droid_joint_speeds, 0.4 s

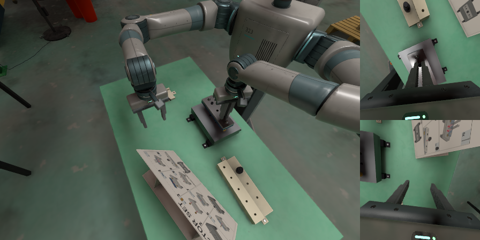R joints 92 27 -80 88 -89 101 -7, 658 -129 184, 0 0 -100, 93 -36 0, 72. L joints 110 25 -103 130 -78 76 -25, 422 62 150, 0 1 -100, 80 -59 0, 10. Torso joints 692. Base. Camera 843 190 741, -39 -37 -84, -67 74 -1

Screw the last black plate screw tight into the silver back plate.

[0.00, 0.00, 0.00, 0.00, 0.00, 0.00, 0.00, 0.44, -0.12, 0.01, 0.14, 0.00, -0.05, 0.14, -1.99, 1.00, -0.001, 0.000, 0.000, 0.000]
